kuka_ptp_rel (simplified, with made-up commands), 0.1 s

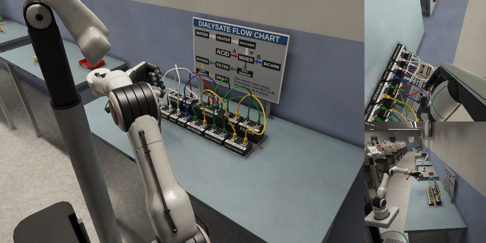R joints -83 32 79 -100 79 8, 399 623 241, 80 -44 -41, 48 88 -1, 9, tips 25 45 154, 25 89 157, 9 62 105, -15 57 93, -31 56 84. Torso joints 454. Base. Camera -130 -328 836, 44 69 -57, 83 -56 -5

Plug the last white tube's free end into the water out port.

END
